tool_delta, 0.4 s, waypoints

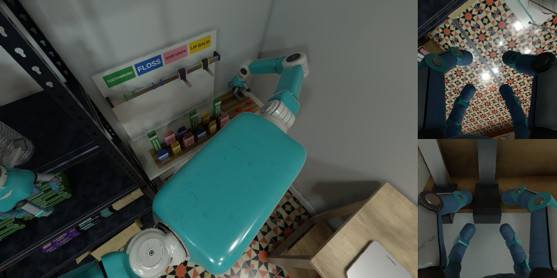R 181 904 933, -18 95 25, -96 -22 14, 48, tips 0 -31 123, 30 0 123, 0 31 123, -30 0 123. L -380 460 110, -1 100 0, 67 0 75, 48, tips 0 31 123, 30 0 124, 0 -30 124, -30 0 124. Base. Camera 976, 1 86 52, 100 -1 0

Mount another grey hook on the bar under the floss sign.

R500500502500501500501t500500500i501500500m500500500r500500500 L500500500500500500501t500500500i500500500m500500500r500500500 B500500500
